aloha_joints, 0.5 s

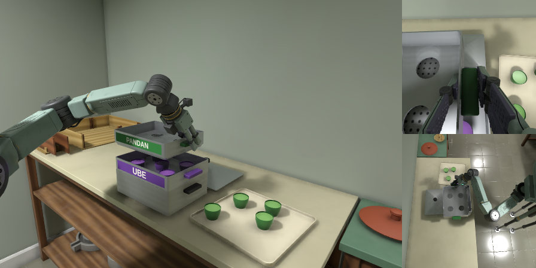R joints -51 100 72 110 113 92 -68, 817 0 208, 62 16 -77, 21 -98 -4, 28. Torso joints 618. Base. Camera 265 -701 485, 63 73 -27, 77 -64 2
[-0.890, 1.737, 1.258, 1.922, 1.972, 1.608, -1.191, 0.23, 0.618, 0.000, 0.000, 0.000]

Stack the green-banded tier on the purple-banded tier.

[-0.784, 1.753, 1.313, 1.998, 1.987, 1.671, -1.345, 0.00, 0.619, 0.000, 0.000, 0.000]
